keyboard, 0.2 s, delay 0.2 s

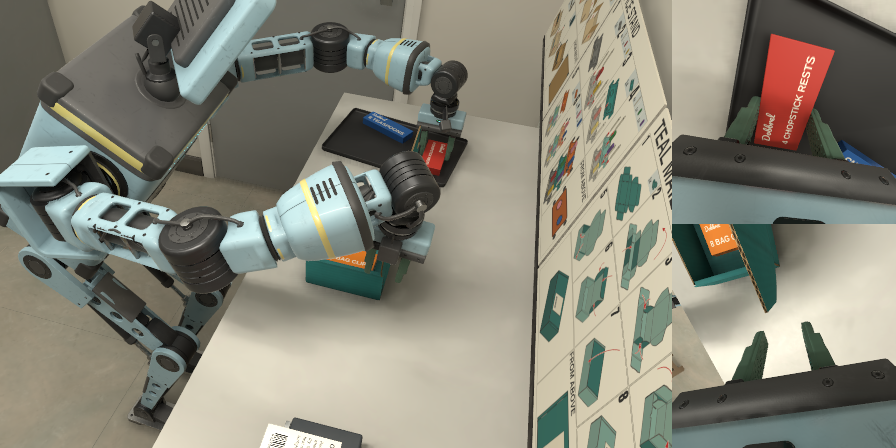R 112 710 656, -6 99 13, 96 9 -28, 42. L 295 869 1222, 0 100 -1, -95 0 32, 54. Base. Camera 893, 3 68 73, 100 -4 0

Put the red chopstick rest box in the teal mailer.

L> a15 r33 s12 q6 x8
